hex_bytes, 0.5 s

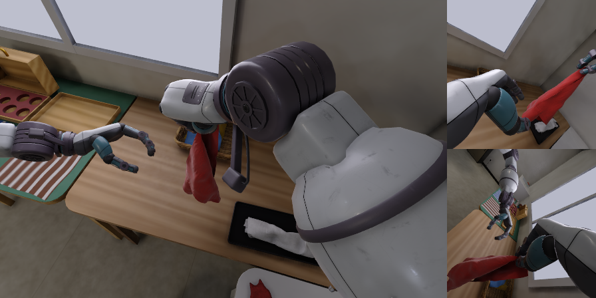R -30 340 299, 8 90 43, -91 -11 40, 0, tips 20 46 155, 31 62 155, 6 61 155. L -196 529 333, 82 37 -43, -47 0 -88, 49, tips 21 -23 153, 30 -93 154, 5 -93 155. Base. Camera 777, 6 81 58, 100 -7 0

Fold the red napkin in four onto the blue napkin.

8038267EA6A185B52BFF880B85F7E27FC7CF7F080E7E17F17F47AA81877E80F837961800800800800800800800800800800800800
